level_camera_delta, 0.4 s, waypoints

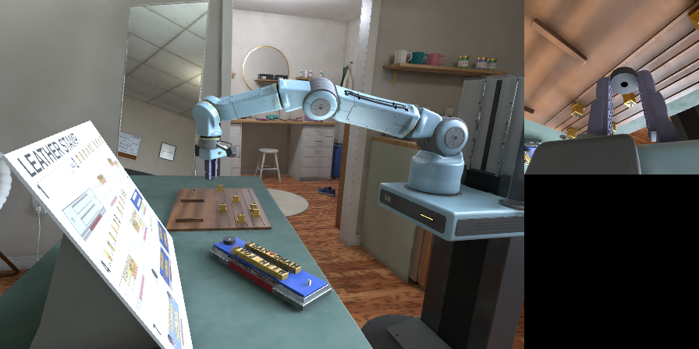R -157 228 1005, 0 100 0, 39 0 92, 23. Base. Camera 312, 1 21 98, 100 -4 0

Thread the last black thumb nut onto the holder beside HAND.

R500500500500500500477 B500519500
